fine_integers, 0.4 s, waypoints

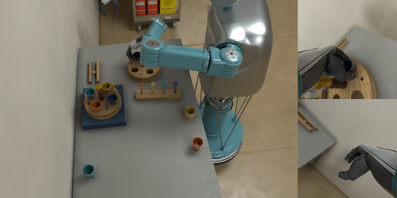R 673 -255 137, -1 0 -100, 95 32 -1, 44, tips 15 17 125, 21 76 126, 5 76 125. L 486 -10 64, 2 3 -100, -97 -24 -3, 42, tips 15 -18 124, 21 -75 126, 4 -75 125. Base. Camera 273 1056 1170, 9 -58 -81, -99 -12 -2
67322,-25540,13731,-18352,-25452,71,4425,1506,1680,12476,2133,7591,12562,458,7621,12530,48610,-954,6431,-24482,19162,-3,4178,1484,-1792,12438,2115,-7452,12559,362,-7488,12501,0,0,0

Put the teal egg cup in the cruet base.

67317,-25540,13747,-18353,-25453,69,4464,1520,1691,12478,2129,7598,12559,465,7606,12593,48486,495,16276,-25063,18408,-44,6197,1474,-757,12439,2117,-8648,12561,360,-8585,12507,-7,5,0
